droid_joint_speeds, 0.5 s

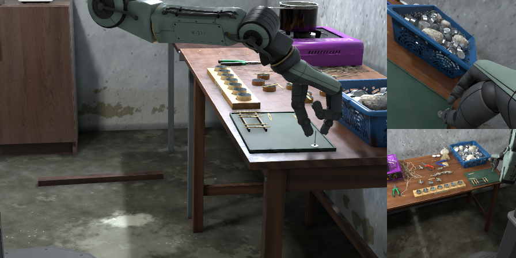R joints 38 27 65 25 -58 -40, 661 -340 48, 8 -1 -100, 99 -10 8, 5, tips 19 39 149, 21 74 150, 8 53 90, -13 48 79. Torso joints 675. Camera 128 -1586 480, 19 93 -31, 98 -20 1

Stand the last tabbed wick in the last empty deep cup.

[0.00, 0.00, 0.00, 0.00, 0.00, 0.00, 1.00, 0.001, 0.012, 0.000, 0.004, -0.019, 0.000, 0.000, 0.000, 0.000, 0.000, 0.000, 0.000, 0.000]
